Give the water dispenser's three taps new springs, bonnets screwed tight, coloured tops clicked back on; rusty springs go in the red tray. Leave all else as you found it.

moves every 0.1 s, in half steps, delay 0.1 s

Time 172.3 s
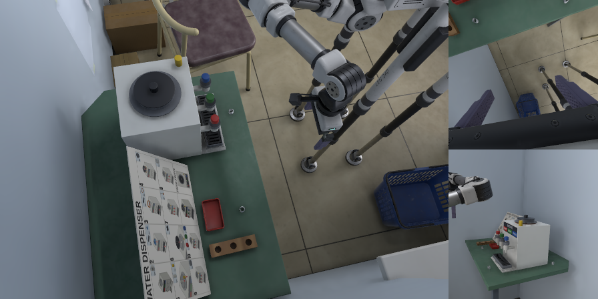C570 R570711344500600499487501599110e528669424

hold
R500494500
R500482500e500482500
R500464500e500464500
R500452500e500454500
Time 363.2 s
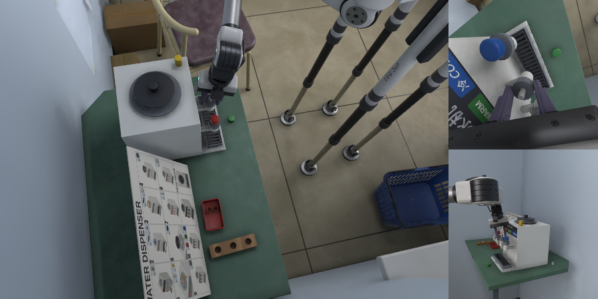C570 R497740378480598497596518477036e525672470

R500502498476612497500
R500502498476612497500
R500502498476612495500
R500504498476610495500
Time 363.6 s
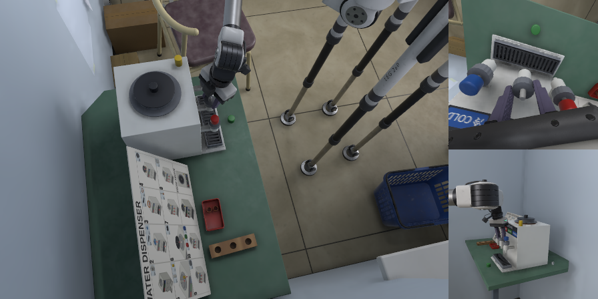C570 R497740378479598497548507412035e524676470

R500504498474610495500e501530506
R500504498474612495500
R500506498474612495500
R500504498474612497500
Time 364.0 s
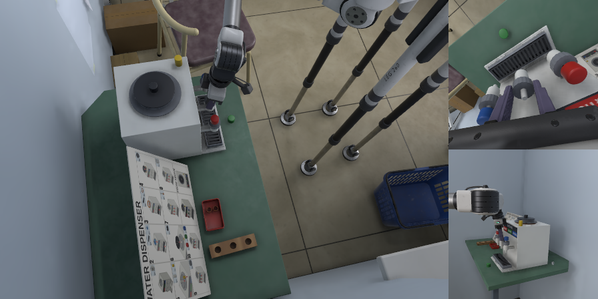C570 R497740378480598497469491405035e524681470

R498502498474604497511
R498502498482566498500e503526506
R498502498492526501500
hold
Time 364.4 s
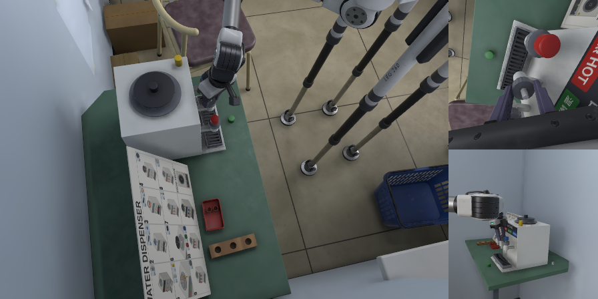C570 R497740378481598497427484433036e524685470

hold
hold
hold
R500502500
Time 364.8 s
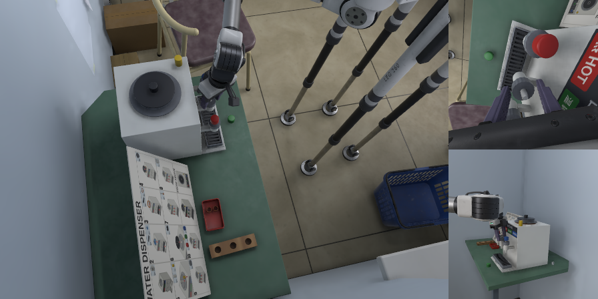C570 R497740378480598497427483433046e524685470

R500500502500492502500
R500500502508454501500
R500500500516414502500
R500500500522392504500
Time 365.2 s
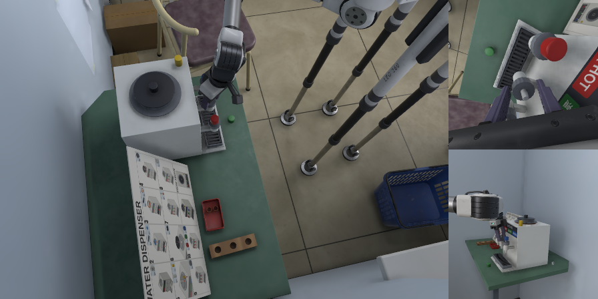C570 R497741378480598496452486413046e524683471

R500500500522388504500
R500500500524388505500
R500500500524390505500
R500500500524388505500
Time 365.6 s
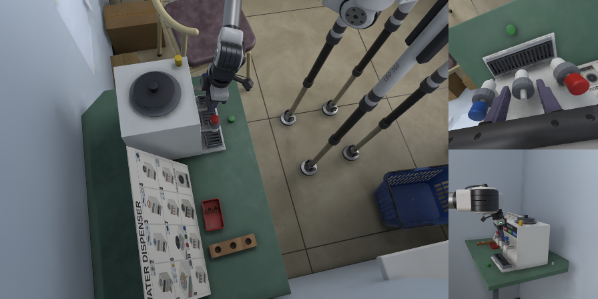C570 R497741378480598496531503405046e524678470

R500500500522388504500
R500500500522388504500
R500500500522390503500
R500500500524390503500
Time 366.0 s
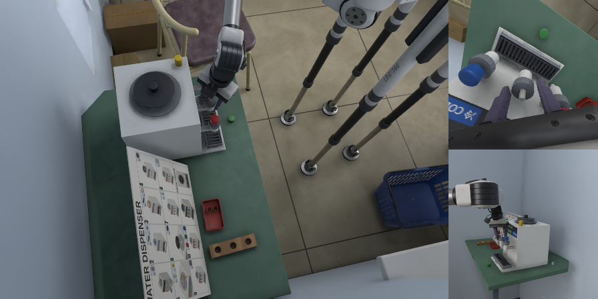C570 R497741378480598496590517459046e525673470

R500500500524388505500
R500500500522388504500e500492498
R500498500522388504500
R500500500524388505500
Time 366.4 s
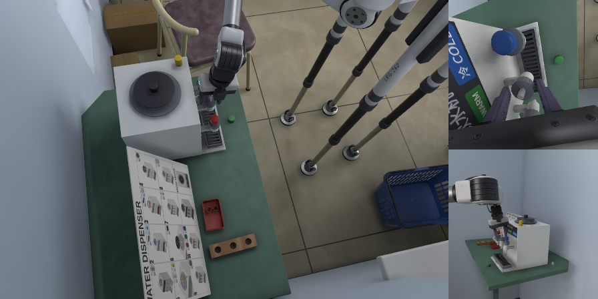C570 R497740378480598496593521530046e525671470

R500500500524388505500
R500500500522390504500
R500500500522390504500
R500500500524388505500
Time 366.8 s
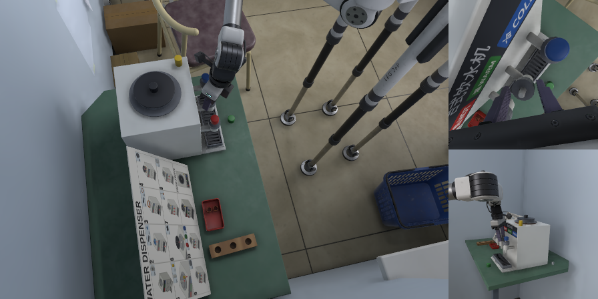C570 R497741378479598495540513591046e525668469

R500500500524388503500
R500500500524390503500e500494498
R500500500524390505500
R500500500524388505500
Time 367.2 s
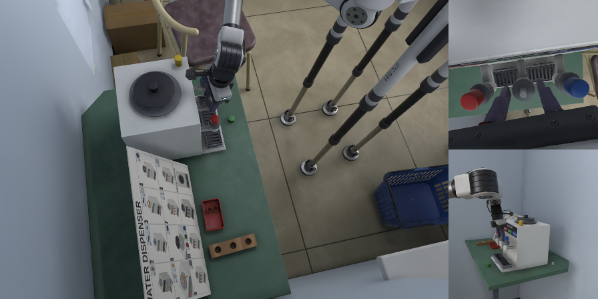C570 R497741378480598496461496592046e525665469

R500500500522396504500
R500500500514434502500
R500500500504474500500
hold
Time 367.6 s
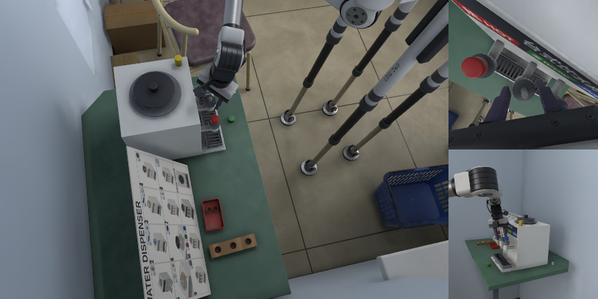C570 R497741378480598496416485553046e526663468

R500500500500500500483
hold
hold
hold
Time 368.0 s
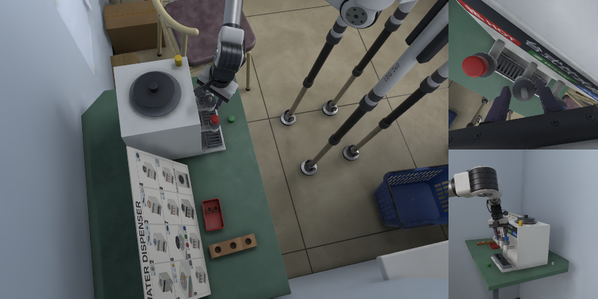C570 R497741378480598496416485552039e526664468

hold
hold
hold
R500500500500500500490
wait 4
R500500500490546499500
R500500500482592498500
R500500500478610496500
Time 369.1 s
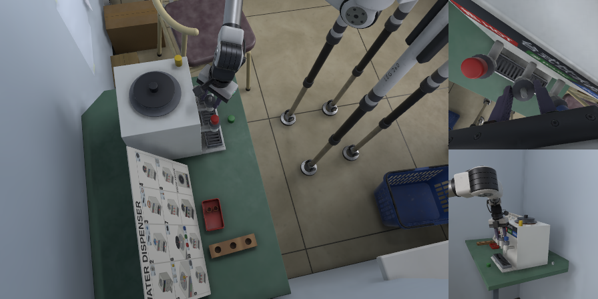C570 R497740378479598496430488570037e526664468

R500502500476610495500e498518504
R502502500476612495500
R502502498474612495500
R500502498474612495500
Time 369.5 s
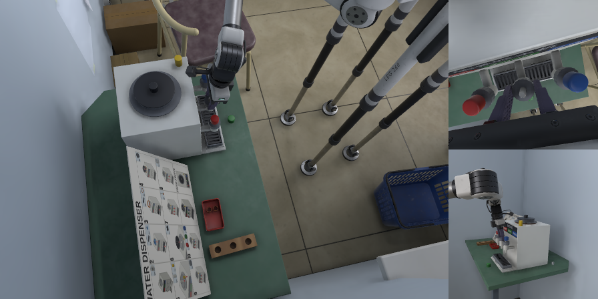C570 R497740378479598497492501600036e525666468

R500500498472612497500
R500500498472612497500
R500502498472610499500
R500502498474610499500e501526510
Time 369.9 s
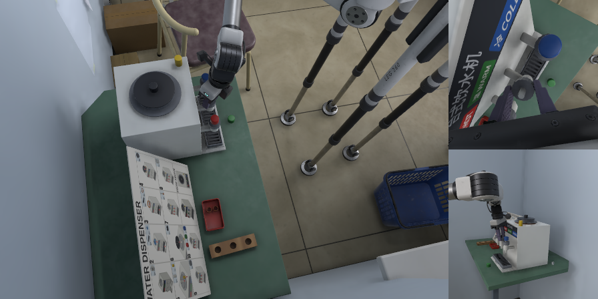C570 R497740379481598497574516565037e525669469

R500502498474612499500
R500502498474612499500
R500502498476612499500
R500502498476612499500
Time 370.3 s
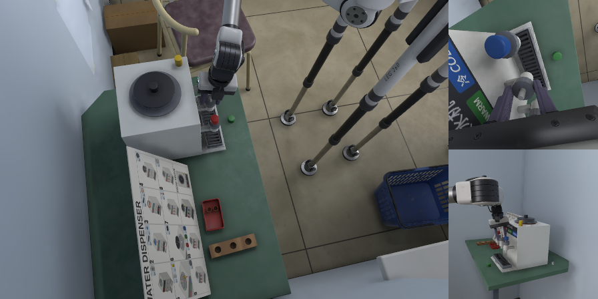C570 R497740379481598496597519487037e525673470

R500504498476612497500
R500504498476610495500
R500504498476610495500
R500504498476612495500
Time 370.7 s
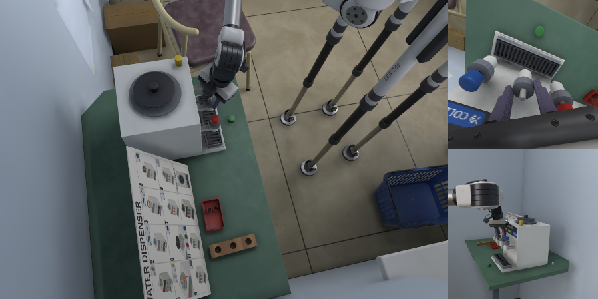C570 R497740378479598496565511424037e525675470

R500504498476612495500e500534504
R500502498474612495500
R500502498474612497500
R500500498474612497500
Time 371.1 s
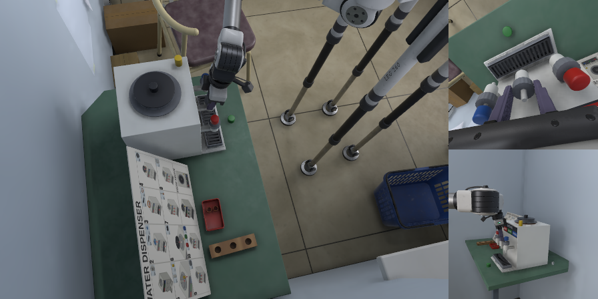C570 R497741378480598497489495401036e524681470

R500500498474604497510
R500502500482566500500
R500502500490524501500
R498502500496504502500
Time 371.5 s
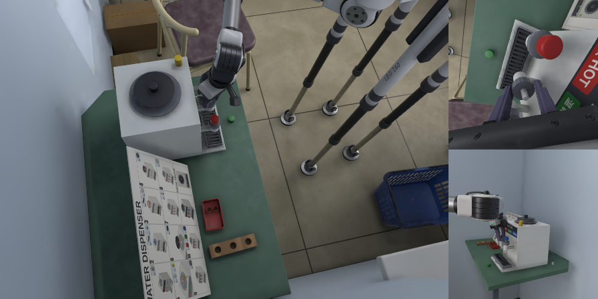C570 R498741378480598497428483433046e524686470

R498500500500492502500
R500500500508454503500
R500500500518414504500
R500500500522394504500
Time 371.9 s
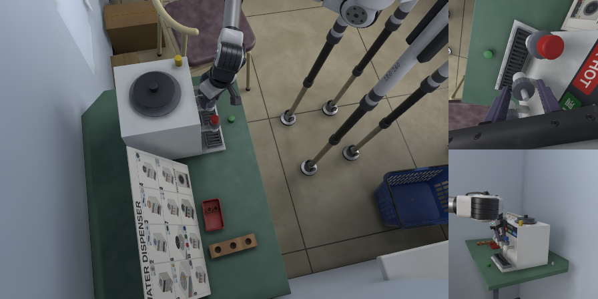C570 R497741378479598495444484419046e525683471

R500500498524388503500
R500500500524388503500
R500498500522388504500
R500500502522388504500
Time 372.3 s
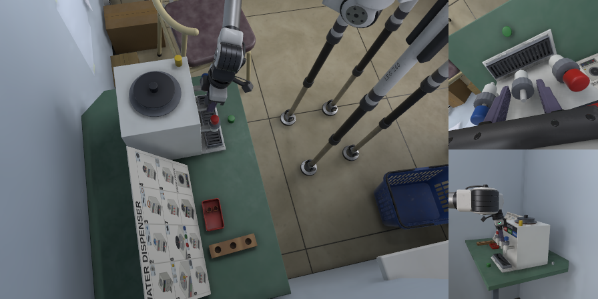C570 R497741378480598496522500402046e524678470

R500500500522388504500e500484496
R500500500524390505500
R500500500524390505500
R500500500524388505500
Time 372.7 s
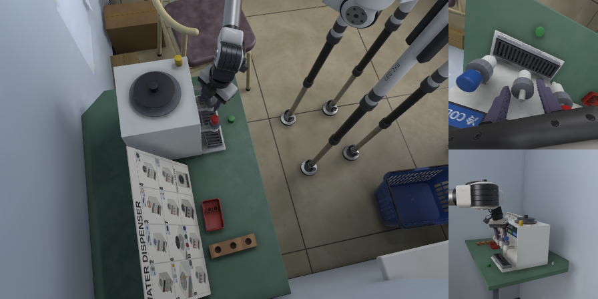C570 R497741378479598496585516450046e525673470

R500500500522388504500
R500500500522388503500e502492502
R500500500524390503500
R500500500524390505500
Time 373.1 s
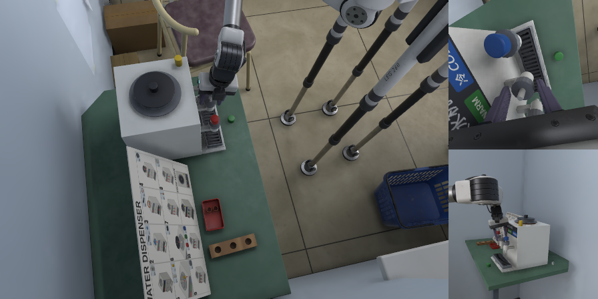C570 R497741378480598496596521520046e525671470

R500500500522388504500
R500500500522388504500
R500500500524388505500
R500500500524388505500
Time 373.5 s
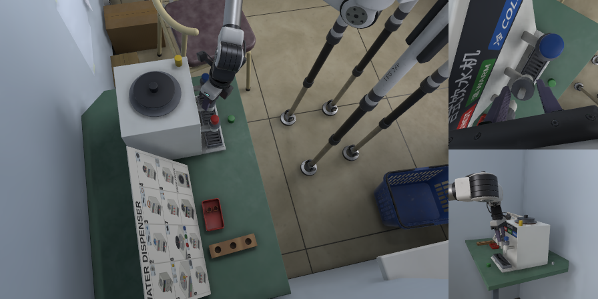C570 R497741378479598496540513591046e525667469

R500500500524390505500
R500500500524390503500
R500500500524388503500e500494498
R500500500522388504500
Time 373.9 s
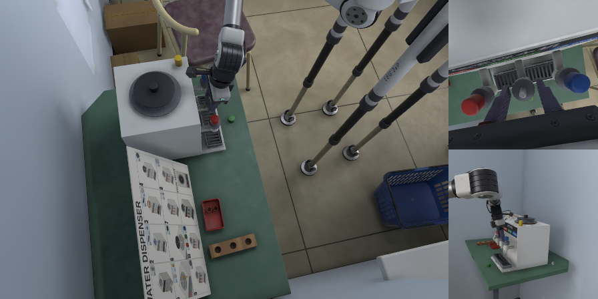C570 R497741378480598496461496592046e525664468

R500500500520396504500
R500498500514434504500
R500500500506474501500
R500500500
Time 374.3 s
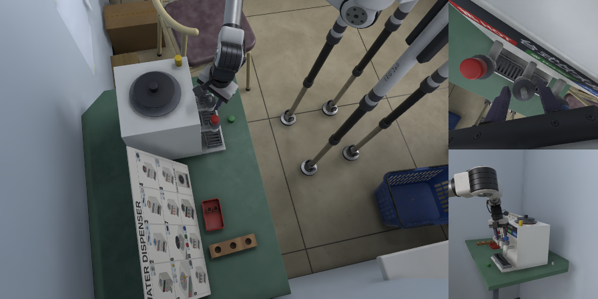C570 R497741378479598495416485553046e526663468

R500500500500502500482
hold
R500500500500500500500
hold
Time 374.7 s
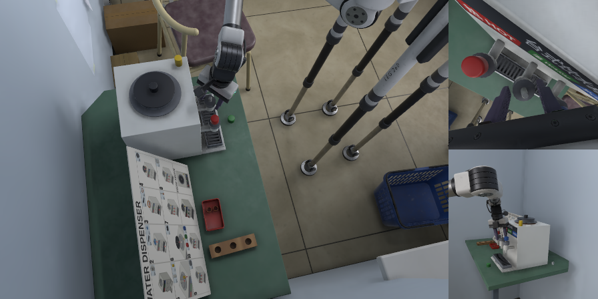C570 R497741378480598496416485553046e526663468

hold
hold
R500500500498508500500
R500500500492546499500
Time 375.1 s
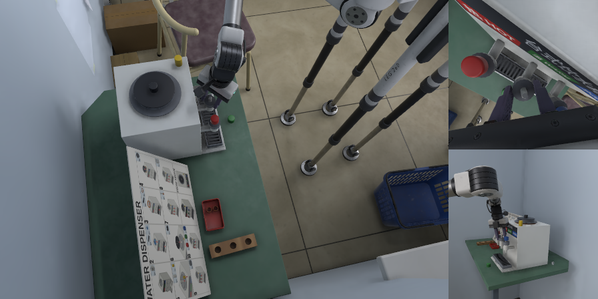C570 R497741378480598495416485552036e526663468

R500500500482586496490
R500500500478606496500
R500502500476610495500e498518502
R500502500476612495500
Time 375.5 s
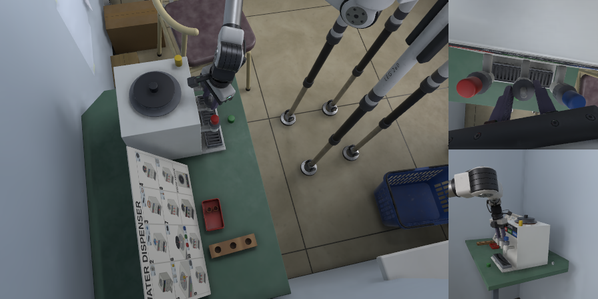C570 R497741378479598496462495592035e525665468

R500504498474612495500
R500502498474612495500
R500502498474612497500
R500502498472612499500
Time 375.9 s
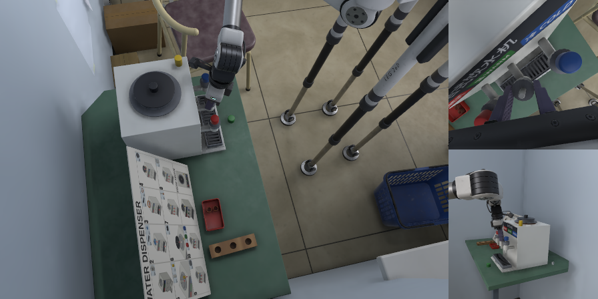C570 R497741378480598498542510590036e525667468

R500502498472612499500e502524514
R500502498474612499500
R500502498474612499500
R500502498474610499500
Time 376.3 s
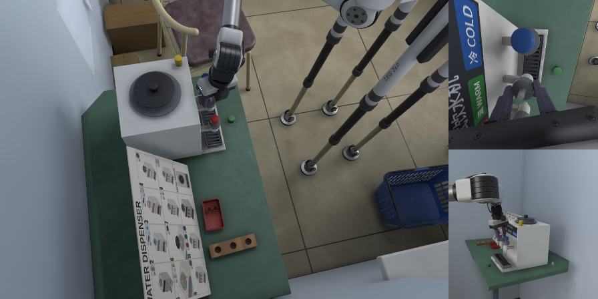C570 R497741379481598497594519528036e525671469

R500504498476610499500
R498504498476612497500e500522504
R498504498476612497500
R498504498476612497500
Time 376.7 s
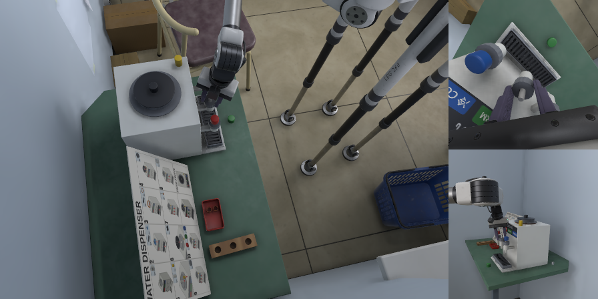C570 R497741378480598496589517457036e525673470

R500504500476612495500e500528504
R500504498474612495500
R500506498474612495500
R500506498474610495500
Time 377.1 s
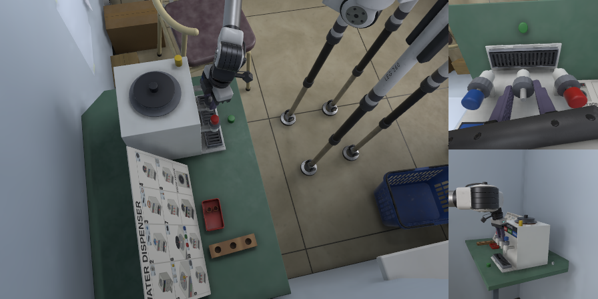C570 R497741378480598497529503404035e524678470

R500504498474610495500
R500502498474612495500
R500502498476606497511
R500502498482566500500
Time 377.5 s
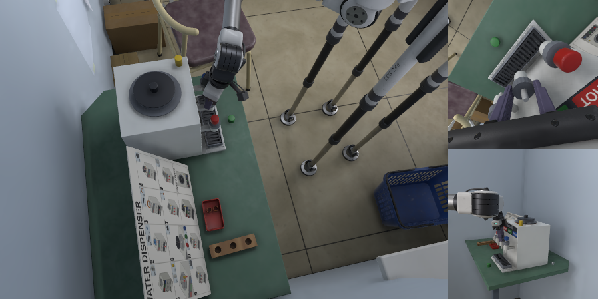C570 R497741378480598497451488414036e524682470

R498502498490524501500
R498502500496504502500
hold
R500502500
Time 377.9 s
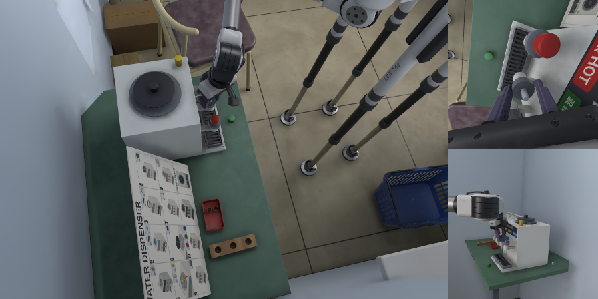C570 R497741378480598497427483433046e524685470

hold
hold
hold
R500500500508454501500
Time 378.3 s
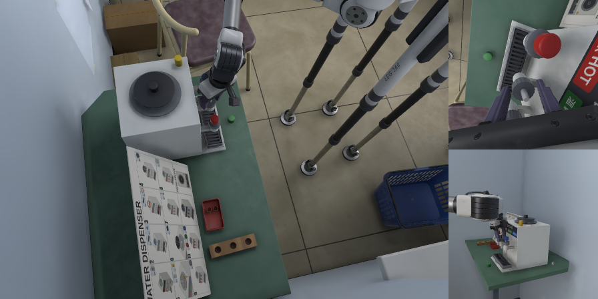C570 R497741378480598496428482433046e524685471

R500500500518410504500
R500500500522390504500e500482500
R500500500524388505500
R500500500524388505500
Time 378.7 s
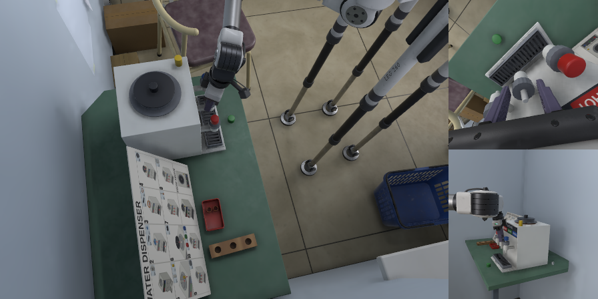C570 R497741378480598495481492402046e525682471

R500498500524388505500
R500500500522388504500
R500500500522390504500
R500500500524390505500
